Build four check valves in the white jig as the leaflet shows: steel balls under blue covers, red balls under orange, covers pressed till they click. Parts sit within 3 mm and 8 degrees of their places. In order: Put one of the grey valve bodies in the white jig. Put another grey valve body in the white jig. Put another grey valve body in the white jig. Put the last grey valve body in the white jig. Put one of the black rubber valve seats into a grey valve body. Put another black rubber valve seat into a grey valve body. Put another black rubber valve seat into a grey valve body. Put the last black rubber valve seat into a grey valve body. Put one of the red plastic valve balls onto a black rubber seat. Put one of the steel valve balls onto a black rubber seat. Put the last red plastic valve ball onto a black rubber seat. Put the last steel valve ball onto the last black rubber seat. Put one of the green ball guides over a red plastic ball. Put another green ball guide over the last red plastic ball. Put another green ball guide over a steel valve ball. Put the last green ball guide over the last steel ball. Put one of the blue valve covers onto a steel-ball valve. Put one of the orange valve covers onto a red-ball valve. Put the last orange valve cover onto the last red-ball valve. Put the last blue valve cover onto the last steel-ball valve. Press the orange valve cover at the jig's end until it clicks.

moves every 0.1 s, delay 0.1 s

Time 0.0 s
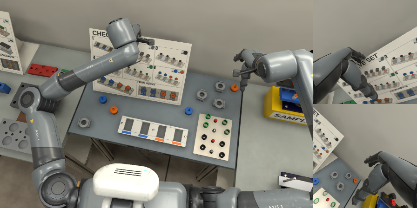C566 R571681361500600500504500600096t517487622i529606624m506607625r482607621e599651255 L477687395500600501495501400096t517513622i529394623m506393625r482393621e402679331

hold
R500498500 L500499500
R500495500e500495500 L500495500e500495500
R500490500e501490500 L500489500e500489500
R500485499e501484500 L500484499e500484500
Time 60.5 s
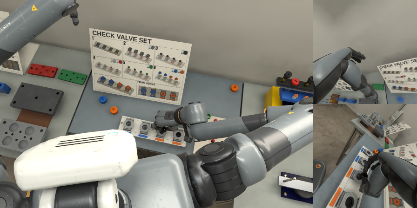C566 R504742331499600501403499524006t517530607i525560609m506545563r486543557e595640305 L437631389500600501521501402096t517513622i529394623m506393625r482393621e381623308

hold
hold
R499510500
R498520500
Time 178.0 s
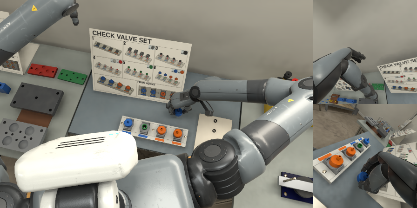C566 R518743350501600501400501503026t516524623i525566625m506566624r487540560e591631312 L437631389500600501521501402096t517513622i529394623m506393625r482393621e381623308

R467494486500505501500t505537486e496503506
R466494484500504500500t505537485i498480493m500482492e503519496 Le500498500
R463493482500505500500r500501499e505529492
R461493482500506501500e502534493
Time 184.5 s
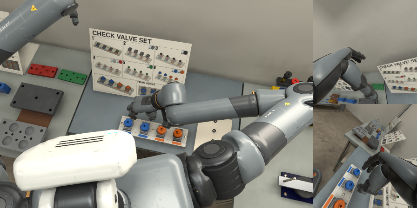C566 R485718334499600501402499519046t516515623i526578625m506578624r487540567e591638312 L437631389500600501521501402096t517513622i529394623m506393625r482393621e381623308

R543521491e514478476
R542521490
R541521491
R540520492
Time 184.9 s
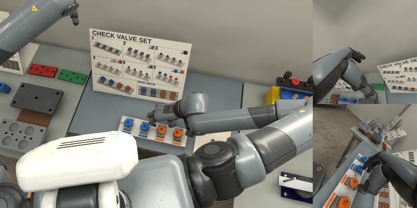C566 R504728330499600501402498519046t516515623i526578625m506578624r487540567e597629301 L437631389500600501521501402096t517513622i529394623m506393625r482393621e381623308

R536519493
R526516494500500499500
R516512497
R506507499
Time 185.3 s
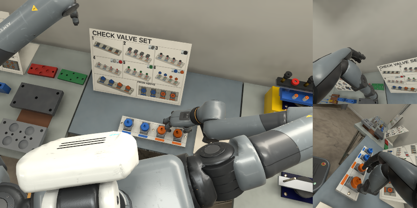C566 R518735328499600501402499519046t516515623i526578625m506578624r487540567e599625295 L437631388500600501521501402096t517513622i529394623m506393625r482393621e381623308

hold
R500500499
hold
R500502500t500503500i500497500m500498501
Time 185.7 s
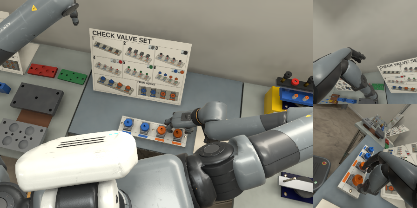C566 R519737327499600501402499519046t516515623i526578625m506578624r487540567e599625295 L437631389500600501521501402096t517513622i529394623m506393625r482393621e381623308

R499515501t500505500i500495500m500496501
R499526501i499495500m500495500
R499519501t500504500i499494500m500494500
R500506501t500504500i499494500m500494500
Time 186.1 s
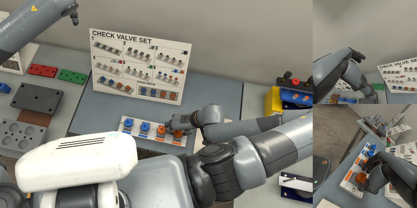C566 R518744327500600500402499519038t517519624i526573625m506574625r487540567e599631296 L437631389500600501521501402096t517513622i529394623m506393625r482393621e381623308

R500500500t500504500i499494500m500495500
Rt500504500i499494500m500494500
Rt500499500i500499500m500494500
Rm500495500
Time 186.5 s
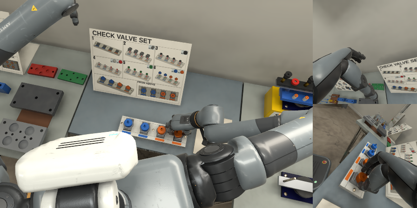C566 R518744328499600501402499519029t516522624i525568625m506568625r487540567e599632297 L437631388500600501521501402096t517513622i529394623m506393625r482393621e381623308

Rt501504499i500496499m500499499
Rt501509499i500494499m500499499r500500498
R499500500t500507499i500496499m500500499r500500497
R498500500
